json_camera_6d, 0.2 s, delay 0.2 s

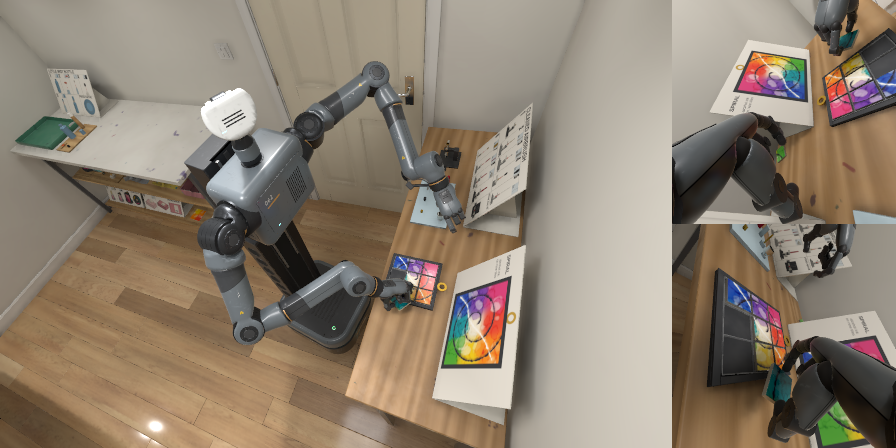R 219 262 1093, 39 77 51, 87 -48 6, 25, tips 17 18 108, 26 75 109, 6 45 63, -14 43 57. L 404 -12 1133, 51 50 70, -17 -74 65, 36, tips 17 -10 114, 27 -82 115, 6 -44 75, -13 -41 66. Base. Camera 1120, -19 -56 -81
{"right": {"position": [0.219, 0.262, 1.093], "rotation": [-0.289, -0.423, 0.859, 0.874, -0.482, 0.057], "gripper": 0.025, "thumb": [0.017, 0.018, 0.108], "index": [0.026, 0.075, 0.109], "middle": [0.006, 0.045, 0.063], "ring": [-0.014, 0.043, 0.057]}, "left": {"position": [0.404, -0.012, 1.133], "rotation": [-0.846, 0.447, 0.291, -0.170, -0.742, 0.648], "gripper": 0.036, "thumb": [0.017, -0.010, 0.114], "index": [0.027, -0.082, 0.115], "middle": [0.006, -0.044, 0.075], "ring": [-0.013, -0.041, 0.066]}, "base": [0.000, 0.000, 0.000]}

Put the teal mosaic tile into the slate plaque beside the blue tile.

{"right": {"position": [0.222, 0.216, 1.127], "rotation": [-0.527, -0.269, 0.806, 0.698, -0.678, 0.230], "gripper": 0.010, "thumb": [0.018, 0.025, 0.107], "index": [0.026, 0.067, 0.107], "middle": [0.006, 0.045, 0.063], "ring": [-0.013, 0.042, 0.058]}, "left": {"position": [0.404, -0.012, 1.133], "rotation": [-0.846, 0.447, 0.291, -0.170, -0.742, 0.648], "gripper": 0.036, "thumb": [0.017, -0.011, 0.113], "index": [0.027, -0.082, 0.114], "middle": [0.006, -0.044, 0.074], "ring": [-0.013, -0.041, 0.066]}, "base": [0.000, 0.000, 0.000]}
